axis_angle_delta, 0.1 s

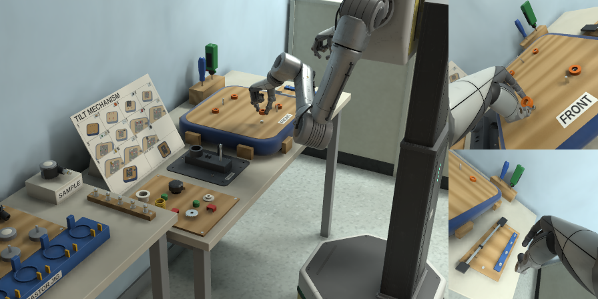R 424 -433 170, 0 0 -100, 100 1 0, 7, tips 17 34 123, 18 68 124, 7 47 80, -11 43 71. L 472 53 118, 0 0 -100, -99 16 0, 11, tips 15 -32 134, 16 -69 135, 7 -49 67, -11 -47 60. Base. Camera -458 1999 1116, 43 -77 -48, -87 -49 0

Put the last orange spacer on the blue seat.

right thumb: 0.0 0.0 -0.1; index: 0.0 -0.1 0.0; middle: 0.0 0.0 -0.1; ring: -0.1 0.0 0.0
left position: 0.2 0.2 -0.6; gripper: 0.0; thumb: -0.1 -1.3 -0.4; index: 0.2 1.2 -0.4; middle: 0.0 0.0 0.0; ring: 0.0 0.1 0.0
base: 0.0 0.0 0.0
